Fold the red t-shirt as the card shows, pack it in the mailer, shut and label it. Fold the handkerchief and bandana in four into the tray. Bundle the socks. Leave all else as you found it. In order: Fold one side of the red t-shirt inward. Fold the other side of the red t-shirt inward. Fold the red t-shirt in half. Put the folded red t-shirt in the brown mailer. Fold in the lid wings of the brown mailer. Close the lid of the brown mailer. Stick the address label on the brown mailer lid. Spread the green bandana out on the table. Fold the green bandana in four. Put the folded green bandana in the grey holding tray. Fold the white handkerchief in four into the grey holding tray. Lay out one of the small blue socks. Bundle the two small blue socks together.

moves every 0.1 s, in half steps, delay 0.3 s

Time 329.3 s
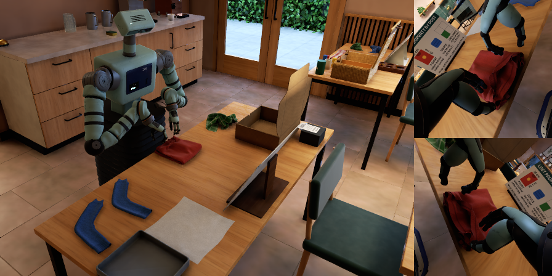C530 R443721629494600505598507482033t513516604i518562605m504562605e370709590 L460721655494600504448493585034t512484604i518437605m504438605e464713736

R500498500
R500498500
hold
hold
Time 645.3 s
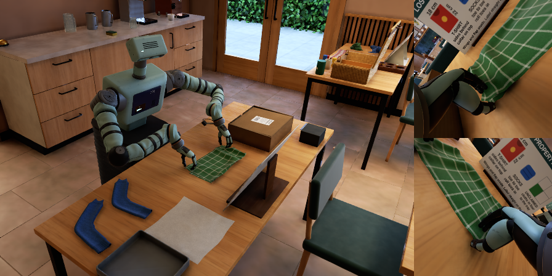C530 R483738592500600500590500456030t513518605i517561605m503561605e410695549 L530737644499600501426498568031t512483604i518439606m504439605e519694734

Rt500506500i500494500m500495500 Lt500495501i500506500m500504501
R500500500 L499502499t500495500m500504500
Ri500494500m500495500 Lt500495500i500507500m500505500
R500502500t500504500i500494500m500495500 L500502500t500494500i500507500m500505500
R500502500t500504500i500494500m500495500 L500502500i500507499m500504500
R499502499t500504500i500493500m500495500 L500504500t500496500i500507499m500505500
R499504499t500504500i500493500m500495500 L500504500t500495500i500507500m500504501
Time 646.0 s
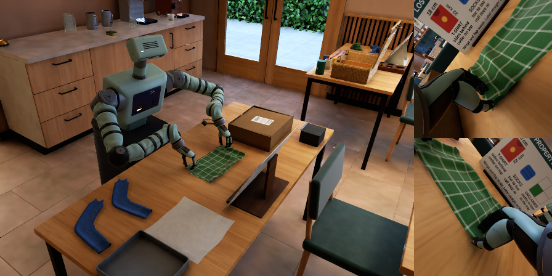C530 R484738592500600500590500455018t513524605i517555606m503555605e410695549 L530737644499600501426498568019t513477605i518445606m504445605e519694734

R501504499t500505500i500493499m500495500 L500502500t500495500i500505500m500504501
Rt500506500i500498499m500495500 L499502499t500494500i500506500m500504501
R500502500t500505499m500495500 L500504497t500494500i500507499m500505500
R501502499t500501499m500495500 L501504499t500494500i500506499m500505500
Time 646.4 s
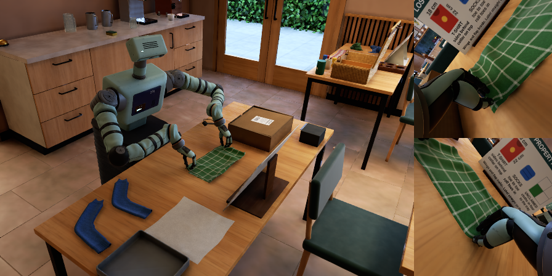C530 R484738592500600500590500456009t513527605i517548606m503549605e410695549 L531737643499600501426498568007t513472605i518452606m504451605e520694733

Rm500495500 Lt500494499i500506498m500505500
R501502499m500495500 L501504499t500492499m500505500
Rm500496500 Lt500491499m500503500
Rt501513496i500494498m500498499 L500502500t502483494i499507497m500504498
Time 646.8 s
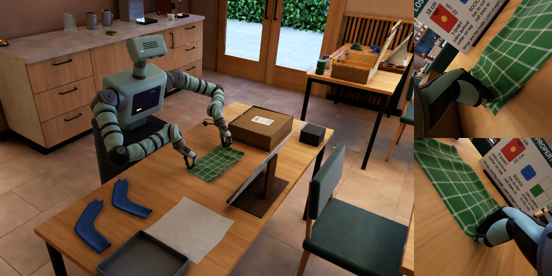C530 R485738592500600500590500456003t513529604i517547605m503542605e410695549 L531737643498600502426498568000t512468606i518459605m504456605e520694733

Rt503526489i499485494m501495496 Lt504470485i498516492m500508495
R499504499t505534481i499479489m501491493 Lt506460477i496524486m501512493
Rm501491494 L500502500t506464479
Rt504526484
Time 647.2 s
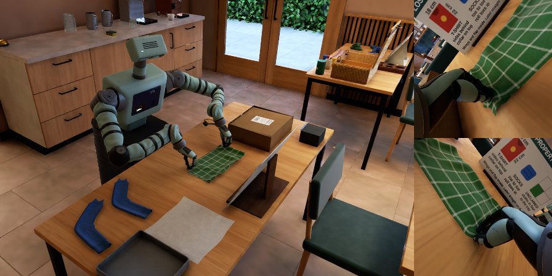C530 R485738592500600500590500456000t513533603i517545604m504539604e411695549 L531738643498600502426497568000t511462605i518459605m503460605e520695733

Lt506470481m502510494
Rt505523486
R500498500t505523486i499482490m501493497 L500498500t506470481
hold
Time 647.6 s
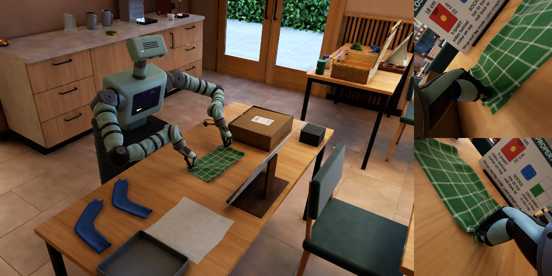C530 R485738591500600500590500456000t512541601i517543604m504536602e410695549 L531738643498600502426498568000t511456603i518462604m503461604e520695733

R497498500 L497498500
Rt505523486i498481490m501493496
hold
hold
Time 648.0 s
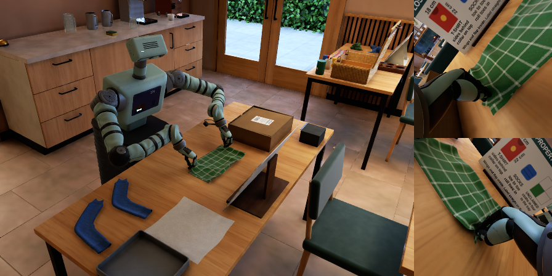C530 R485738591500600500590500456000t512542601i518543604m504536603e410695549 L531738643498600502426498568000t511456603i518462604m503461604e520695733

R499494501t505523485m501492495 L500494500
R499488501t505523486 L499488499499500499500
R499478499i497481489 L499478499497500497500i496521487
R500470497499500499500 L499470499496500496500
R503466494497500494500 L500468497496500493500
R505468491495500490500i497481489 L504468496494500492500
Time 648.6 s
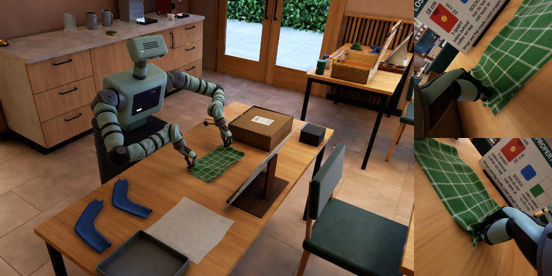C530 R485737591500600500590500456000t512543601i518542604m504536603e411694549 L532736642499600501426498568000t511456603i518462604m503461604e520694733

R505474491494500492500t504519489i497483491m501496497 L505474494493500490500
R505480494494500492500t502511493i498489495m500499498 L505482494494500492500t501507501i500497501m500498501
R503488497t501504497i499494498m500501500 L501490496
Rt501495501i500500501m500503502 L499494499t501503500i499499500
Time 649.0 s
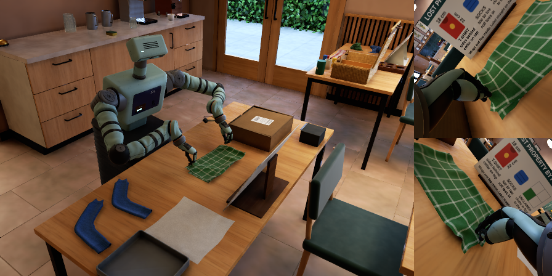C530 R486730590504600497589495456000t512543601i519542604m504536603e411692548 L533730641504600497426505568000t511456603i518462604m503461604e521692733

Rt500492502i500501501m500503502 Lt502493497i499506498m500502499
Ri500500501 Lt502492496i499507497
Lt501499499i500502500m500501500
Lt500505501i501497501m500498501
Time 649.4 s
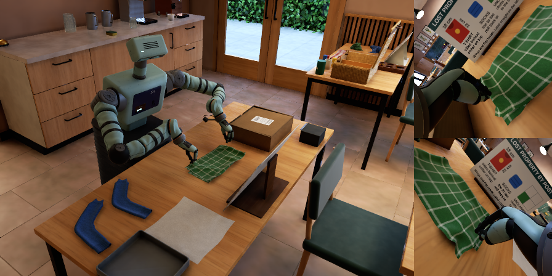C530 R487728589507600496589492456000t512542600i519544606m503537603e411691547 L534728641507600495427508567000t511460603i518459605m503459605e521692733

Lt500502500i501499501m500499501
R499498501m500503501 Lm500499500
Lt499502500i500499500
R499498501
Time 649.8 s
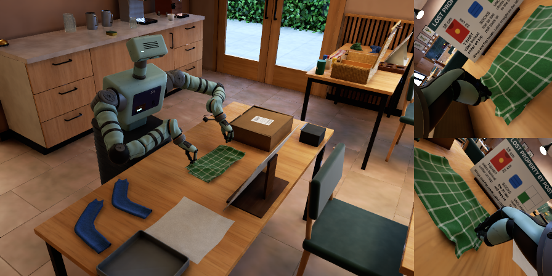C530 R487728589507600496589492456000t513539601i519545606m503537604e411691547 L534728641507600495427508567000t511460602i520459605m503459605e521692733

Lt499501500i501499501
hold
Rt498496501i500501500m500504501 Lt499502500i502498501m499498501
Rt498488502i501508502m499511503 Lt498511501i502492502m499491502
R496498502t498477503i501518502m499520504 L497498503t498524502i502481504m498480503
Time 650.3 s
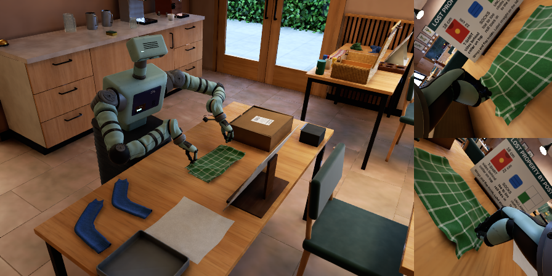C530 R488729589507600495589492456000t513539601i519545606m504538603e411691548 L534728641507600495427508567000t511460602i520459605m503459605e521692733

R494498503500500503500t498473502i500522501m499528503 L496498504501500501500t498529501i500476501m499479501
R493498504502500504500t500481500i500518500m500519499 L494498503503500503500t500521500m500482499
R493498504504500504500t501490500i499511499m501510498 L494498503504500504500t501511500i498488498m502490499
R493498504i499509498 L493498504504500504500t501504500i498495498m502495499
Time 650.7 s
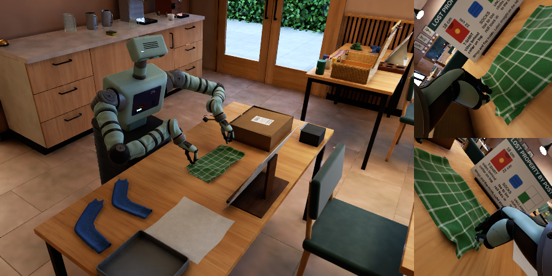C530 R487729589507600495589492456016t511525603i520554608m503552607e411691548 L533729641507600495427508567015t510475604i522448608m501446607e521692734

R493498504502500504500t501499501 L493496504503500503500t501501501i498498499
R493498504503500506500 L493496504502500504500t501500500
R494498503i500499498 L494498503502500504500i499500500
R493498502503500503500t501501500i499497498 L494498503503500503500t501499500
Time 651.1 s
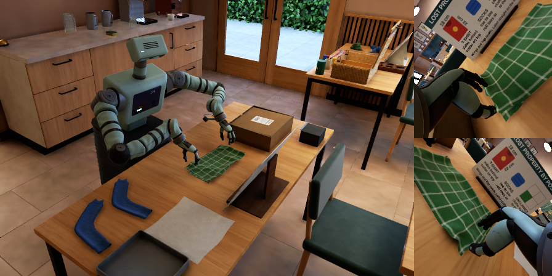C530 R486729590503600498590496456044t512510604i519568608m503566605e412691548 L532729642503600498426504568045t511490604i520433606m503433606e521691733

R493498502
L496498502501500501500t501499501i499501499
hold
hold
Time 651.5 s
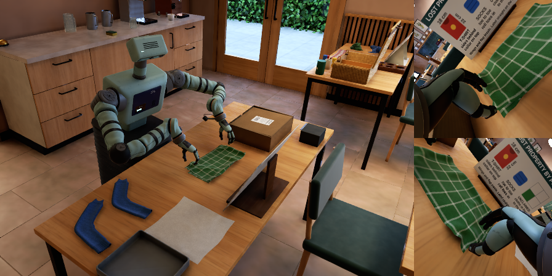C530 R485729591501600500590499456043t512511604i518567605m503567605e412691548 L532729643501600500426501568044t512489604i519433606m503433605e522690733

hold
R499502504500502503500 L499500499
R500508508 L497506497501500501500
R503514511501500501500 L497514497500498503500
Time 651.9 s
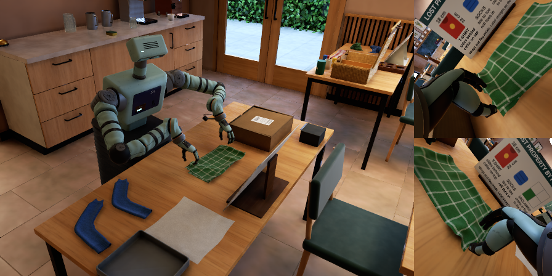C530 R485729591501600500590499456042t513511604i518566605m503567605e412691548 L531729643501600500426500568043t512489605i518434605m503433605e522690733

R503522511501500501500 L497520497500498503500
R502526507 L496524499
R499524501 L496526499
R497518500 L497520500
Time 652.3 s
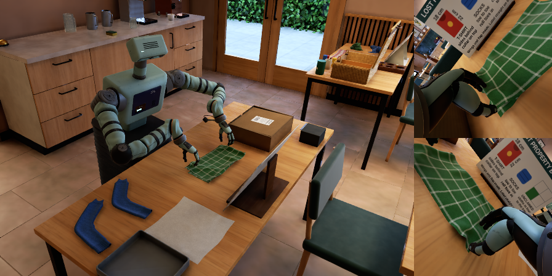C530 R486733593499600500589501455042t513511604i518566605m504567605e413693550 L531733642499600501426499567043t512488605i518434605m503433605e521692732

R496512502 L499510501
R497504500 L497504500
L497502500
Lm501501500
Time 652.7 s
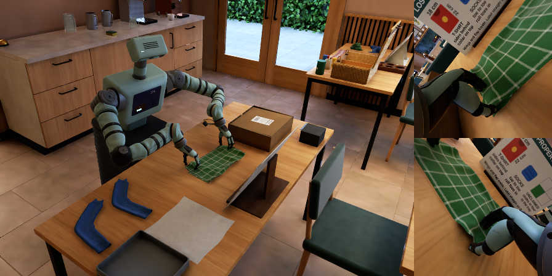C530 R486738593499600500589501455043t513511604i518567605m504567605e412696551 L531737642499600501426499567043t512488605i518434605m503433605e520695732

R499502501501500501500
hold
Lm500500501
Ri500501501
Rm500501501
R497502500t500502501i500498501m500498501 Lt500497500i500502500m500502501
R499502499t500505500i500495500m500495500 Lt500495500i500505501m500504501
Rt500505500i500495500 L499502499i500505500
Rt500505500i500494500m500495500 Lt500495500i500505500m500505500
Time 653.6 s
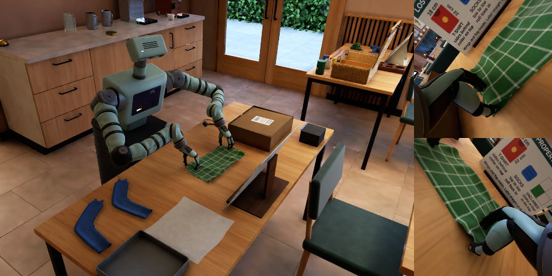C530 R486738593499600500589501455043t513511604i517567606m503567605e412696551 L531737642499600500426499567043t512488605i518434605m503433605e520695732

Rt500504500i500494500m500495500 Lt500496500i500506500m500505500
Rt500504500i500493499m500495500 Lt500495500m500505500
Rt500504500i500493499m500495500 Lt500495500i500506500m500504501
Rt500504500i500494500m500495500 Lt500495500i500506500m500504501
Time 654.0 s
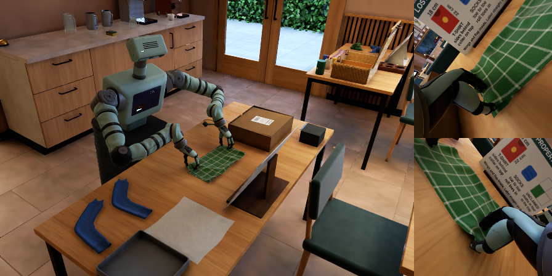C530 R486738593499600500589501455033t513517604i518563606m503562605e412696551 L531737642499600500426499567033t512483605i518439605m503437605e520696732

R499500501t500504500m500495500 Lt500495500i500507500m500504501
Rt500504500i500495500m500495500 Lt500495500i500507500m500505500
R496502502t500504500i500494500m500495500 L497504503t500495500i500507500m500505500
Rt500504500i500494500m500495500 Lt500494500i500508499m500505500
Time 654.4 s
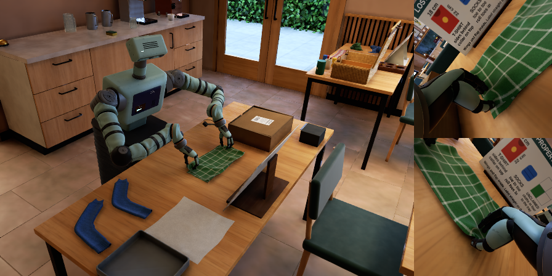C530 R486738593499600500589501455022t513521604i517557605m503556605e412696551 L531737642499600500426499567022t513478605i518445606m503442605e520695732

Rt500504500i500494500m500495500 Lt500494499i500508499m500505500
R499504501t500504500i500493500m500495500 L499502501t500494499i500508499m500505500
Rt500504500i500493500m500495500 Lt500494499i500506499m500505500
Rt499505500i500496500m500495500 L497502500i500506499m500505500
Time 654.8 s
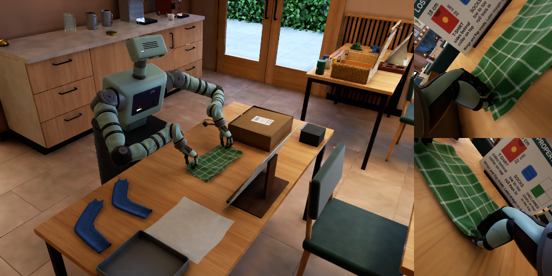C530 R486737593499600500589501455012t513525604i517551606m503550605e412696551 L531737642499600500426499567010t513473605i518452606m503448605e520695732

Rt499505500i500500499m500495500 Lt500495500i500506498m500505500
R496502502t500505500m500495500 L497504500t500499499m500505500
Rt500506500m500494500 Lt501491497i499505498m500502499
Rt500506500m500499500 Lt503477491i497514494m500506497
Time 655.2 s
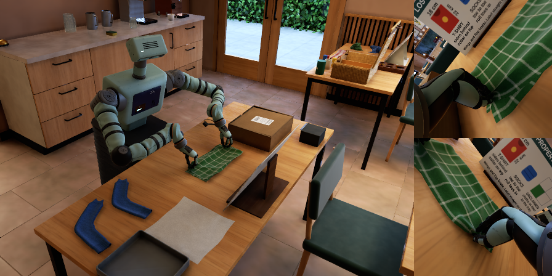C530 R486737593499600500589501455002t513530605i517546606m503544606e413696551 L531737642499600500426499567003t513470605i519457606m503453605e520695732

R497504500i500499500m500498499 L497502503t505466483i496521489m501509495
Rt501518493i499489496m501493496 Lt506464480i496523487m501510495
Rt503530485i499481492m501488494 Lt506464479i496523486m501509495
Rt505538477i498476487m502485492 L499504501
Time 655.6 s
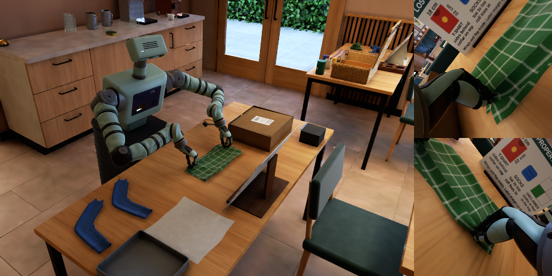C530 R486737593499600500589501455000t513532606i518548605m503541606e413696551 L531737642499600501426499567000t512468605i519459605m503457604e520695732

Rm501485492
Ri499478488
hold
L499504499
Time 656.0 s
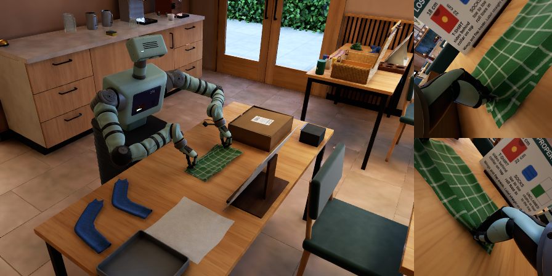C530 R486737593499600500589501455000t514532606i517545605m503541606e413696551 L531738642499600500426499567000t512468604i518459605m507456604e520695732

R500504500
L500504500
hold
R500504500 L501504499
R501504499
R501504499 L501504499
